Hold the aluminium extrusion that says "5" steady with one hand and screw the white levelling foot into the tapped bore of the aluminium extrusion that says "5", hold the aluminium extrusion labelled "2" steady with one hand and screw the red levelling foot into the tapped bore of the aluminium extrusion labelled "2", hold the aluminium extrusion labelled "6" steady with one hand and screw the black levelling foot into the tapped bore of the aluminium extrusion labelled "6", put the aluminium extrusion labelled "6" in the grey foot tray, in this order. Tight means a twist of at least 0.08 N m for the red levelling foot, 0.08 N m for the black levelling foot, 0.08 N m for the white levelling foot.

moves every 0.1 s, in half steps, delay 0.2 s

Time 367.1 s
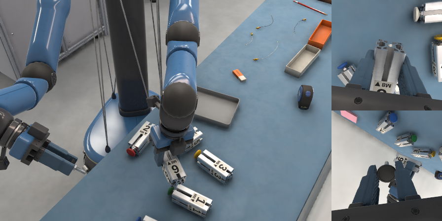C547 R447671366583550476493552585028e404678451 L501689384487599507588508547040e512647458

R580494520498472499500 L528496490515420519500
R601496524500468500500 L528496490517422520500
R609500525500468500500 L526496489518424521500
R610506526500468500500 L523494492518430521500
R606512526500474500500 L515494492515442519500
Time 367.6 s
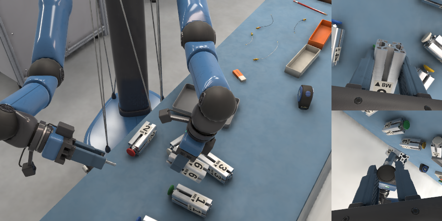C547 R467670370587550496474552581028e412671447 L509688381465594503529508595040e523647458

R597518522499480502500 L511496492508456515500
R581522518497486501500 L505496496502472513500
R563522513498492499500 L503496499500484509500
R541518508 L499498502500494504500
R522510505
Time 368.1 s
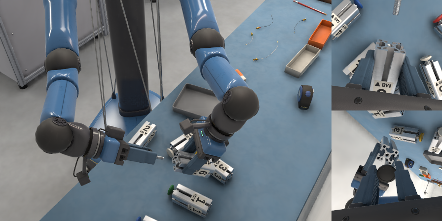C547 R493675376585550514457553574028e427661445 L512688379452587493486500599040e530654460

R508504502
hold
hold
R503504504
R507508504
R507506504
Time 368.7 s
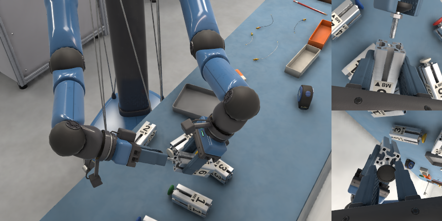C547 R498677377586550514457553573028e430660446 L512688379451587493484500599040e530656461

R507504504
R506504501
R504502500
R504500502
R504500502505504503500
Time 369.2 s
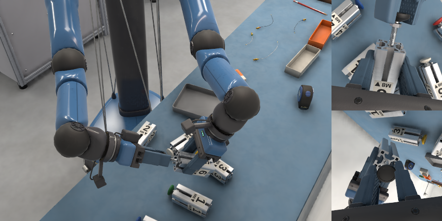C547 R500679377586550514457553573028e432661446 L512688379451587493485500599040e530656461

R502500501539522507500
R501500503572542513500
R501500503586552516500
R501500503589554515500
R502500501591554516500
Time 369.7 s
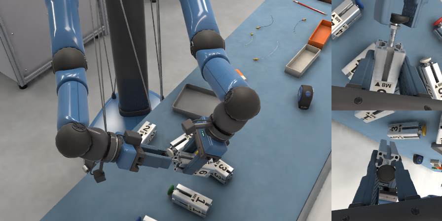C547 R501679377585550514469527591028e432661446 L512688379450587493484500599040e530656461

R502498501591552516500
R502498501589554515500
R502500501589554515500
R502500501591554516500
R500500500591554516500
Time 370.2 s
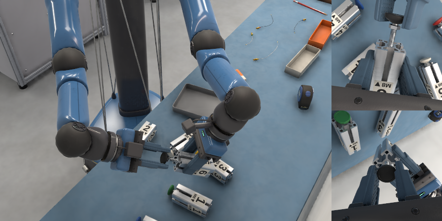C547 R501679377585550514515451586028e432662446 L512688379450586493485500599040e530656461

R502500501589554515500
R502500501588554517500
R502500501590552518500
R502500501591552516500
R502500501591554516500
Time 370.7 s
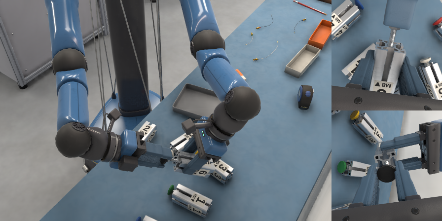C547 R501679377586549514551414494028e432662446 L512688379450586493485500599040e530656461

R499500502590554518500
R499500502590552518500
R502500501591552516500
R502500501591552516500
R501498503589552515500
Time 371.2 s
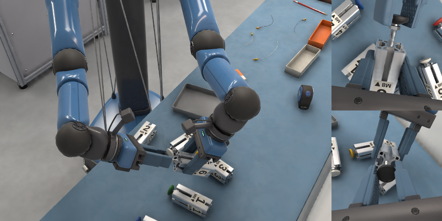C547 R501679377586550513534465413028e432662446 L512688379450586493484499599040e530656461

R501500503589552515500
R502500501591552516500
R500498500591552516500
R501500503585550515500
R501500503552532509500
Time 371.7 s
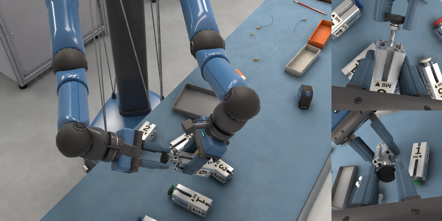C547 R501679377586550514485549414028e432661446 L512688379451587493484499599040e530656461

hold
hold
R502498501500500500500
hold
hold
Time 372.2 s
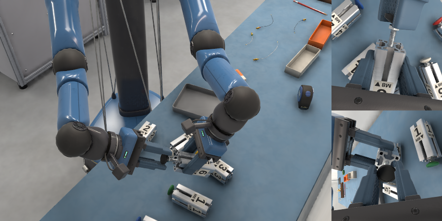C547 R501679377586550513464576446028e432662446 L512688379450587493485500599040e530656461

R500500500500500500515
R500500500500500500507
hold
hold
R501498503493496501500
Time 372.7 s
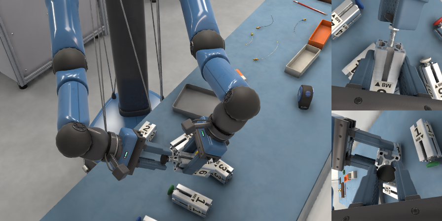C547 R501679377586550514464577447028e432661446 L512688379451587493484500599040e530656461

R499498502457474496500
R499498502419452487500
R500498500403444483500
R500500500400442484500
R499498502400442484500
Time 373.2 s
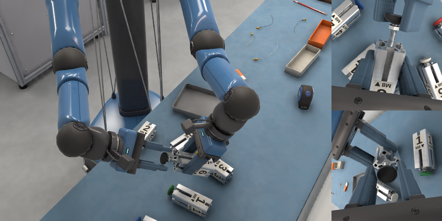C547 R501679377585551514480556420035e432661446 L512688379451587493485500599040e530656461

R499498502400442484500
R499498502400440484500
R500498500399440485500
R500498500400442484500
R499498502400442484500
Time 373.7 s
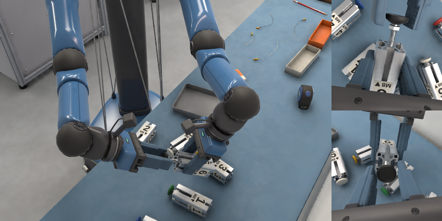C547 R501679377585550513534465413035e432662446 L512688379451587493485500599040e530656461

R499498502400442484500
R499498502400442484500
R499500502399442485500
R500500500399440485500
R500498500400440484500
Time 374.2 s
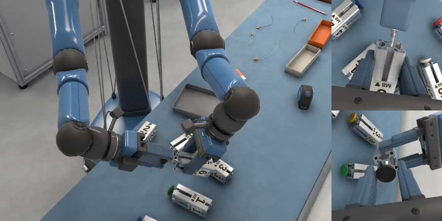C547 R501679377586550513551414493035e432663447 L512688379451587493485500599040e530656461

R499496502400442484500
R499498502400442484500
R500498500399442485500
R500498500399442485500
R499500502400442484500
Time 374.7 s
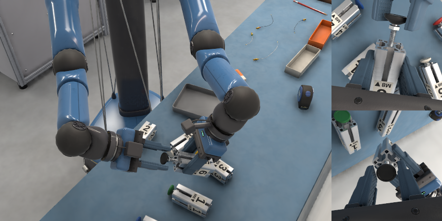C547 R501679377586550513509460591035e432662447 L512688379451587493485500599040e530656461

R499498502400440484500
R499498502399442485500
R500498500400442484500
R500500500400440484500
R500498500398442483500
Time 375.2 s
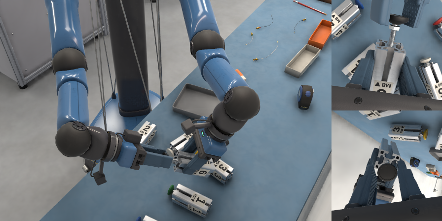C547 R501679377586550513458552575035e432662446 L512688379451587493485500599040e530656461

R499500502406446485500
R499500502443466493500
hold
R499498502496498498500
hold
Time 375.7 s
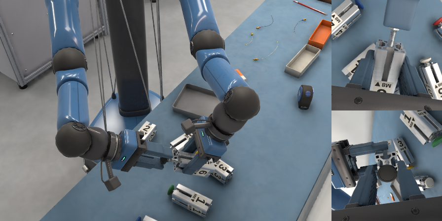C547 R501679377585550514451586489035e432661446 L512688379451587493485500599040e530656461

hold
R500498500502502501491
hold
R501500503500500500500
hold
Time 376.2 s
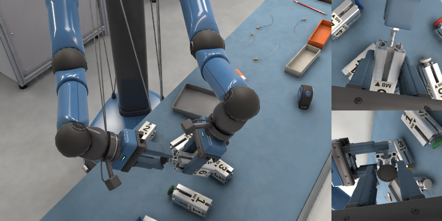C547 R501679377586550513451586488035e432661446 L512688379451587493485500599040e530656461

hold
hold
R500498500506504501500
R500498500542524506500
R500498500579546512500
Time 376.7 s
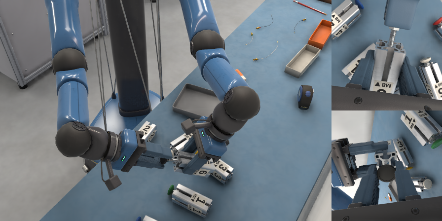C547 R501679377585550513451586488029e432662446 L512688379451587493485500599040e530656461

R499498502597556517500
R499498502600560516500
R502498501600560516500
R502498501600558516500
R502496501600558516500
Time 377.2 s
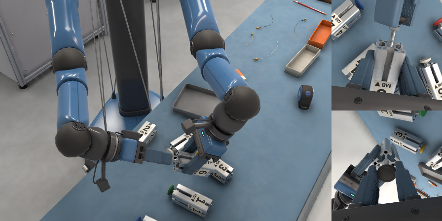C547 R501679377585550513454562564029e432662446 L512688379450587493485500599040e530656461

R502498501600560516500
R500498500600560516500
R500498500601560515500
R500498500600560516500
R500498500600558516500
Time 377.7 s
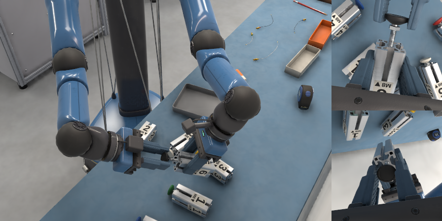C547 R501679377585550514501472596029e432661446 L512688379450586492485500599040e530656461

R500498500600558516500
R500498500598560515500
R500498500598560515500
R500498500600560516500
R500498500600558516500
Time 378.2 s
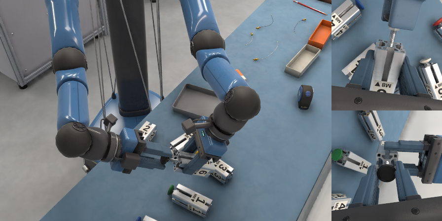C547 R501679377585550514544416530029e432661446 L512688379450586492484500599040e530656461

R502498501600558516500
R502498501600558516500
R499498502600560516500
R499498502600560516500
R500498500600558516500
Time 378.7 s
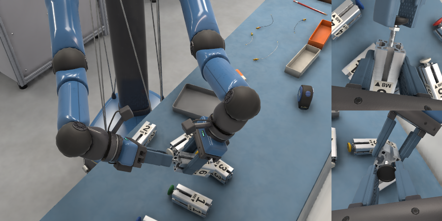C547 R501679377585550514540453421029e432661446 L512688379450586492484499599040e530656461

R500498500600558516500
R502498501600560516500
R502498501598560515500
R500498500592556514500
R500498500558534510500
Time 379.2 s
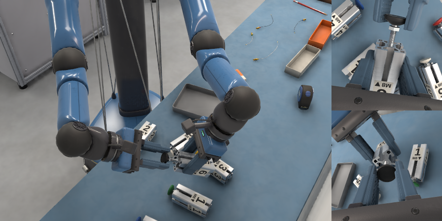C547 R501679377585550514487546412029e432661446 L512688379450586493485500599040e530656461

R500498500519512503500
hold
R499498502500500500500
hold
hold
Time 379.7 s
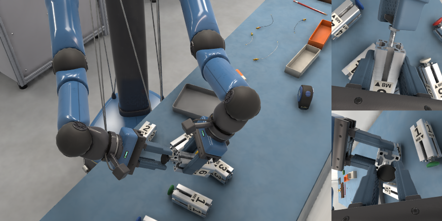C547 R501679377585550513464576447029e432662446 L512688379450586493484500599040e530656461

R500498500500500500506
hold
hold
hold
R499500502492496498500
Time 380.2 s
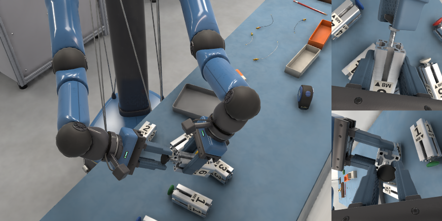C547 R501679377585550514464576447031e432661446 L512688379450586493484500599040e530656461

R499500502456476493500
R499500502421452488500
R501498503404442486500
R502498501400442484500
R499500502400442484500
